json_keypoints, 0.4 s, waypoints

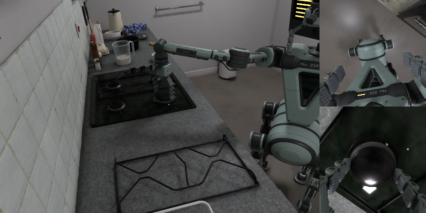R 509 -614 41, 0 0 -100, -21 -98 0, 90. L 330 -51 261, 0 0 -100, 0 -100 0, 116. Camera 1359 -59 614, -69 -48 -54, -53 85 -7
{"right": {"points": [508.9, -614.5, 161.2, 520.0, -560.4, 41.2, 497.1, -668.5, 41.2]}, "left": {"points": [329.9, -50.8, 380.8, 329.7, -118.9, 260.9, 329.8, 17.1, 260.8]}}

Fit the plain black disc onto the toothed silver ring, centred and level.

{"right": {"points": [508.5, -614.3, 155.1, 517.8, -568.8, 35.0, 498.5, -659.7, 35.1]}, "left": {"points": [329.5, -50.5, 381.0, 329.4, -118.6, 261.0, 329.5, 17.4, 260.9]}}
